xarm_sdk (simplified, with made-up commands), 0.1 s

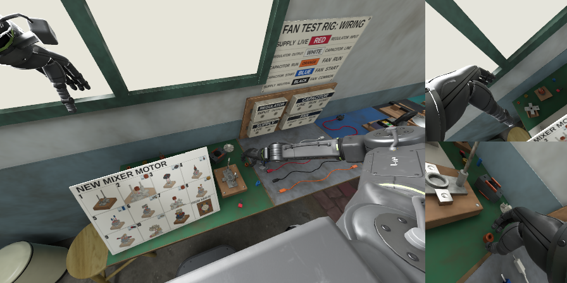R 463 -324 829, 4 3 -100, 89 45 5, 30, tips 13 18 104, 20 61 105, 5 60 105, -8 33 56, -18 33 50. L 500 177 1287, 0 0 -100, -100 0 0, 81, tips 13 10 103, 18 -89 104, 3 -90 105, -11 -90 102, -24 -88 86. Base. Camera 128 -25 1460, 63 -20 -75, -31 -95 0
right.set_servo_cartesian([462.9, -324.1, 829.3, 177.1, -0.3, 116.6])
right.set_gripper_position(311)
right.move_thumb(12.7, 18.2, 104.4)
right.move_index(19.6, 60.8, 105.2)
right.move_middle(5.2, 59.8, 105.3)
right.move_ring(-8.3, 33.5, 55.6)
right.move_little(-17.6, 32.8, 50.2)
left.set_servo_cartesian([499.5, 176.8, 1287.0, 179.9, 0.1, -89.9])
left.set_gripper_position(850)
left.move_thumb(12.6, 10.3, 103.3)
left.move_index(17.7, -89.0, 104.3)
left.move_middle(3.3, -89.5, 105.2)
left.move_ring(-10.5, -90.1, 102.1)
left.move_little(-23.7, -87.9, 85.7)
base.move(0.0, 0.0, 0.0)

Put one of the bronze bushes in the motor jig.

right.set_servo_cartesian([463.7, -323.6, 818.9, 176.9, -0.4, 116.4])
right.set_gripper_position(224)
right.move_thumb(12.1, 21.8, 104.4)
right.move_index(19.6, 55.8, 105.2)
right.move_middle(5.2, 54.8, 105.3)
right.move_ring(-7.7, 33.6, 55.3)
right.move_little(-17.7, 32.8, 50.9)
left.set_servo_cartesian([499.3, 176.7, 1287.1, 179.9, 0.0, -89.9])
base.move(-0.1, 0.0, 0.0)
